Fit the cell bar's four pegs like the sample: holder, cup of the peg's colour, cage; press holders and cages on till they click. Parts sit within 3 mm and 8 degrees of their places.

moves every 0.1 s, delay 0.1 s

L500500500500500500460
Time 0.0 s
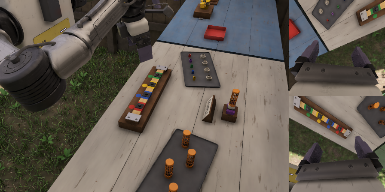C539 R494589414516598508535502406094e441567346 L523588518525596485416513447094e483576594

R496500494500503500500 L505501494499497500460
R491501485500507499500 L512504485498493500460
R486503474499512498500 L519510476497488501500
R481505467499515498500 L523518470496485500460
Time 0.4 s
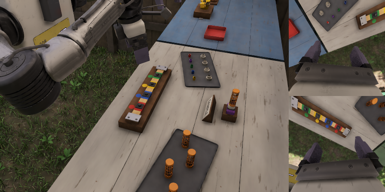C539 R491589410518598507529501404094e439567344 L526589514525595485420512442080e485577592

R478507462499517498500 L526526467496484500461
R476509461500518498500 L527531467496484500500
R476512460500519498500 L527532467496483500500
R476514459499519498500 L527533467496483500500
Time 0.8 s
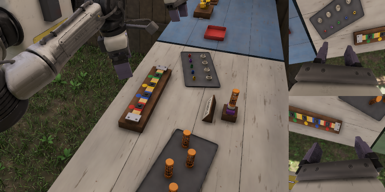C539 R482593394522598501504500400094e425570334 L537600501528595486435508424044e495582581

R476514460499519498500e456504481 L526530467496483500500
R476514460499519498500 L526525467495484500500
R476514460499519498500 L523516472496486500500
R476515460499519498500 L518509478497489500500
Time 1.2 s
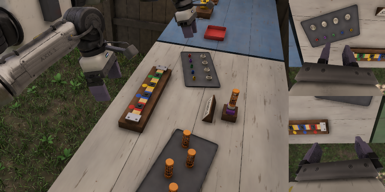C539 R472599377524597493476499403094e406572325 L548612487531594487455502411036e503588568

R476514460499519498500 L511503487498493500500
R476512460499519498500
R476509461499518498500 L501500500
R477507463499517498500
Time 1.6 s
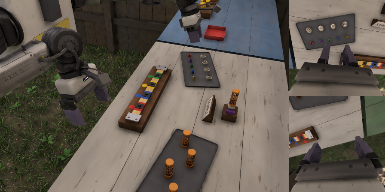C539 R462604360524596485450499413094e387576321 L552613482532594487463500407036e506590561

R481505469499515498500 L500500500
R486502477499511499500
R492500486500506500500
R497500494500503500500
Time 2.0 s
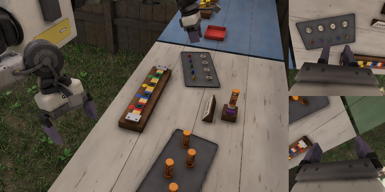C539 R454606348523595480435500424094e373577321 L552613482532594487463500407036e506590561

hold
hold
L507504493
L515509486
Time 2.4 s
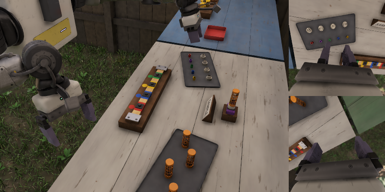C539 R454606347523595480434500425094e372577321 L552613482532594487463500407036e506590561

L521520480500499500500
L524531478
L525540477e506513473
L525542477
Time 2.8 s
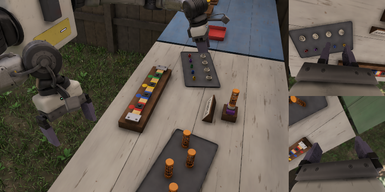C539 R454606347523595479434500425094e372577321 L561623474531594488464500407036e509593552

L522540479500500499500
L518537483
L512528489
L506519494
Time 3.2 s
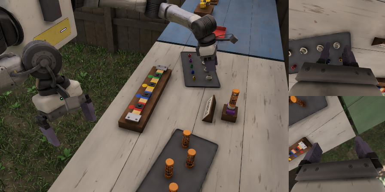C539 R454606347523595479434500425094e372576321 L570639466532594488464500407036e510599541

L503509498
L501503500
hold
hold
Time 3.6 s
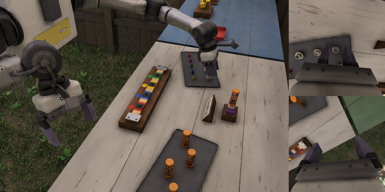C539 R454606347523595479434500425094e372576321 L571643465532594488464500407036e510601538

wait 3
L499506500
L499511500500500500490
L499513500
L500509500
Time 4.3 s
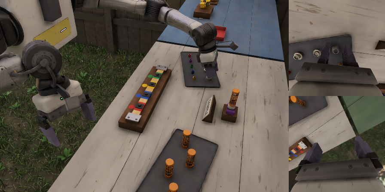C539 R454606347523595479434500425094e372576321 L571645465532594488464500407036e510602538

L500505500
hold
hold
L500500500500500500494
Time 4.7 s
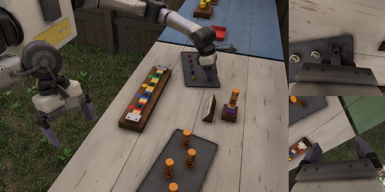C539 R454606347523595479434500425094e372576321 L571648465532594488464500407026e510604538

hold
hold
L500501500
L500502500500500500488
hold
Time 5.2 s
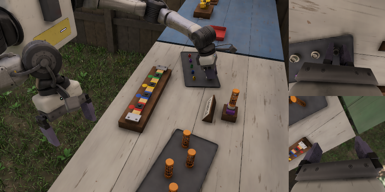C539 R454606347523595479434500425094e372576321 L571648465532594488464500407020e510604538

hold
hold
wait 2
L493493495500501500500
L486484489500502500500
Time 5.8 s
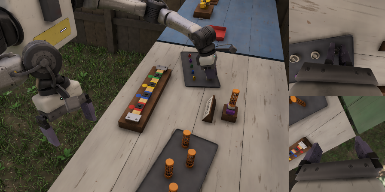C539 R454606347523595479434500425094e372576321 L571648465532594488464500407015e510604538

L476478481500505500500
L468479476500507500500
L461482471500508500500
L457485469500508500500
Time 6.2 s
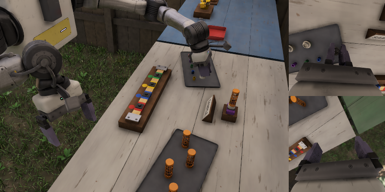C539 R454606347523595480434500425094e372576321 L559639456532594485457500410015e510602538

L456487467500508500500
L456488467500508501500
L457489467500508501500
L456491467500509500500
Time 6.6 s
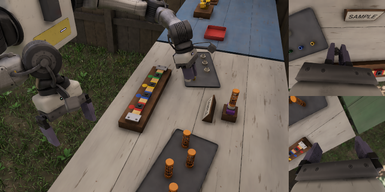C539 R454606347523595479434500425094e372576321 L541634443529594482446500416015e511601532

L455493467500509500500
L455494467500509500500
L456494467500508500500
L455495467500508500500
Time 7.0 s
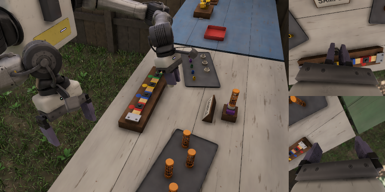C539 R454606347523595479434500425094e372576321 L522631429527594478436501423015e511601521

L455498467500509501500
L456500467500509501500
L460503470500508500500
L466506475499506500500e493503473
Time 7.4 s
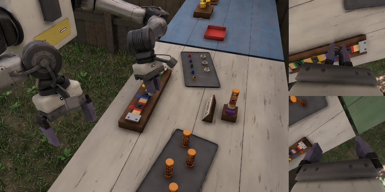C539 R454606347523595479434500425094e372576321 L504630415524594475427500432015e510602507

L477510483499504500500e495503483
L487511491500503500500
L495507497
L499502499
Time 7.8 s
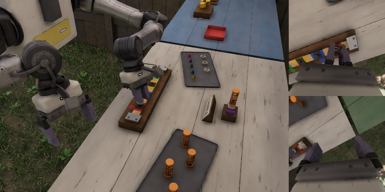C539 R454606347523595479434500425094e372577321 L495634409523594473423500436015e507603498

hold
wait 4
L500503501
L500507501
L499508501
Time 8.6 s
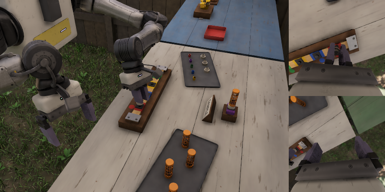C539 R454606347523595479434500425094e372577321 L495635409523594473423500436015e507604498

L499506501
L500506500
L500509500
L500511500
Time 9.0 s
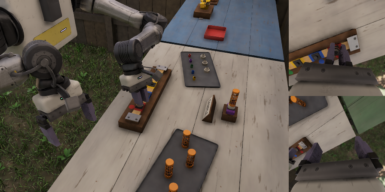C539 R454606347523595479434500425094e372577321 L495637409522594473423500436015e507605499

L500514500
L500516500
L500518500
hold
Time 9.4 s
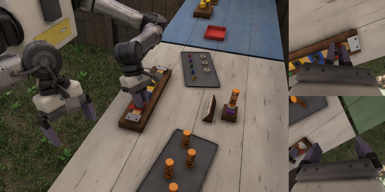C539 R454606347523595479434500425094e372577321 L495638409522594473423500436015e507606499

hold
L500510500
L500504500
L500500500
L500497500
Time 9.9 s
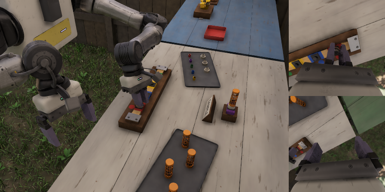C539 R454606347523595479434500425094e372577321 L495638409522594473423500436015e507606499

hold
hold
L500498500500500500510
L500500500500500500508
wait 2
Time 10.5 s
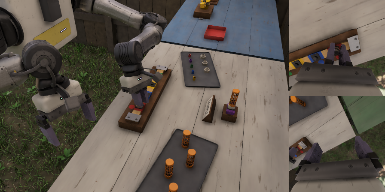C539 R454606347523595479434500425094e372577321 L495638409522594473423500436015e507606499

hold
hold
hold
hold
L500488500500500500513
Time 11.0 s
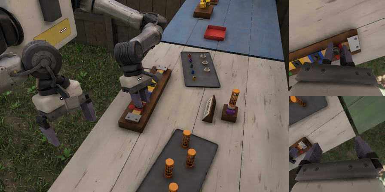C539 R454606347523595479434500425094e372577321 L495638409522594473423500436023e507606499

L503476503500499500500
L514473513500497500500
L528480526500494500500
L538488535500492501500
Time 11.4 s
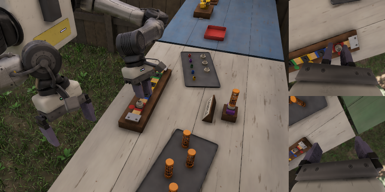C539 R454606347523595479434500425094e372577321 L499629412523594474425500434030e508602500

L541495539500491501500
L542500539500491500500
L543502539501491500500
L543504539501491500500
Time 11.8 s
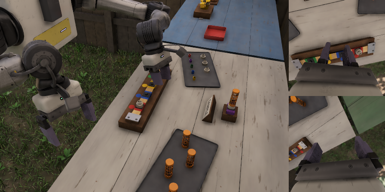C539 R454606347523595480434500425094e372577321 L516627428526594477434499425036e512600517

L543505540500490500500
L542506540500490500500
L542506539500491500500
L542508538500491500500
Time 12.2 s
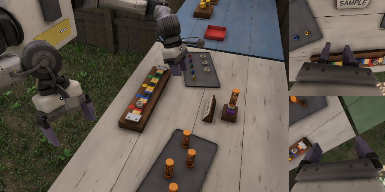C539 R454606347523595480434500425094e372577321 L534629445528594481445500416036e512600532

L542509538500491500500
L541510539501491500500
L541511539500491500500
L541513539500491500500
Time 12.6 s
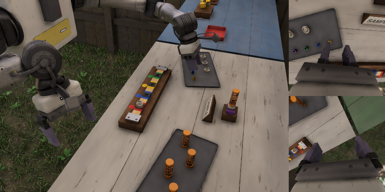C539 R454606347523595480434500425094e372577321 L551633462530594485457500410036e510600543

L540515538500491500500
L536516533500492500500
L530517528500493500500
L520516518
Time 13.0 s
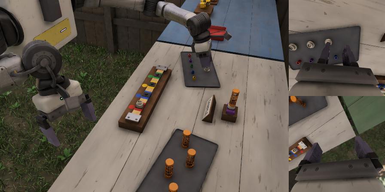C539 R454606347523595480434500425094e372577321 L567639477531594489468499405036e508601550

L511513510501498500500
L504508503
L501503500
hold
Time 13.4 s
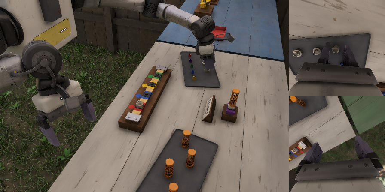C539 R454606347523595479434500425094e372577321 L572644481531594490471500404036e508602550

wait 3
L500500500
hold
hold
L500505500
L500509500500500500490
L500509500
L500506500
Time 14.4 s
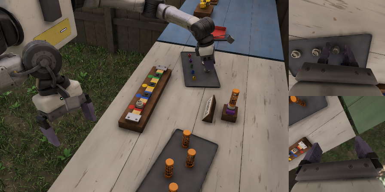C539 R454606347523595479434500425094e372577321 L572646481531594490471500404036e507603550

hold
L500501500
L500500500500500500494
hold
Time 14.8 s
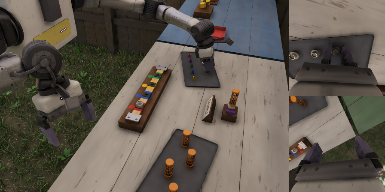C539 R454606347523595479434500425094e372577321 L572647481531594490471500404026e507604550

L500501500
L500502500
L500502500500500500488
hold
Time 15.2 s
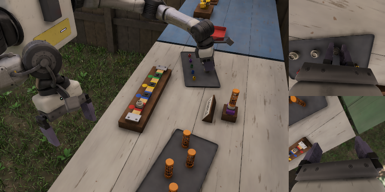C539 R454606347523595479434500425094e372577321 L572648481531594490471500404020e507604550

L500501500
hold
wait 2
L494492496500501500500
L487484490500502500500
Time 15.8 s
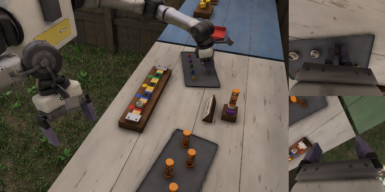C539 R454606347523595479434500425094e372577321 L572648481531594490471500404016e507604550

L478479482500504499500
L470480476500506500500
L463482471500507500500e503493496
L461485469500508501500
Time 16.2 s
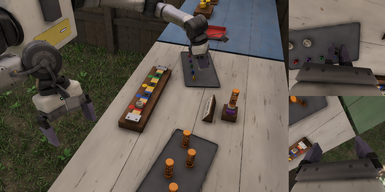C539 R454606347523595480434500425094e372577321 L561639472531594488464500407016e508602550

L460487468500508500500
L460489468500508500500
L459490467500508501500
L458491467500509501500
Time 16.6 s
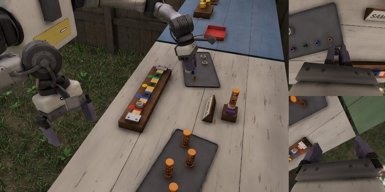C539 R454606347523595479434500425094e372577321 L544634459530594485454500411016e509600545

L458493467500509500500
L459494468500508500500
L459495468499508500500
L459496467500508500500
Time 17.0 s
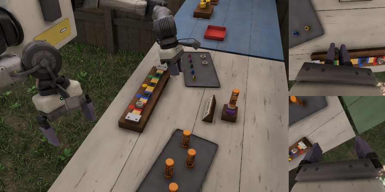C539 R454606347523595479434500425094e372577321 L527631445528594481443500418016e511601536

L458498467500508501500
L458500468500508501500
L462504471500508500500
L468507475500507500500
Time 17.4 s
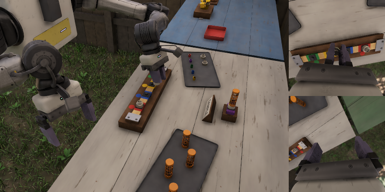C539 R454606347523595479434500425094e372577321 L509631432525594478434500425016e511603523

L479510483
L489510491500502500500
L496507497
hold
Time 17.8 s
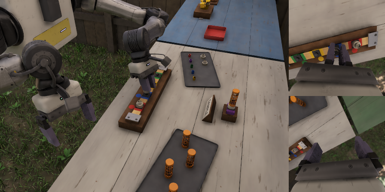C539 R454606347523595479434500425094e372577321 L501634425524594477430500429016e510606514

hold
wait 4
L500501500
L500503500
L500505500
